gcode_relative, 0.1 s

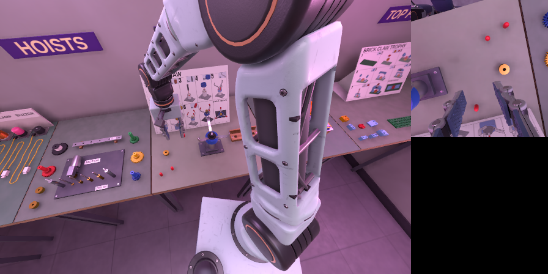R 340 314 1006, -1 -1 -100, -31 95 -1, 48. Camera -9 143 1520, 56 6 -83, 11 -99 0

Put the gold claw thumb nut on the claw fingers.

G91 G1 X-4.9 Y14.1 Z-18.8
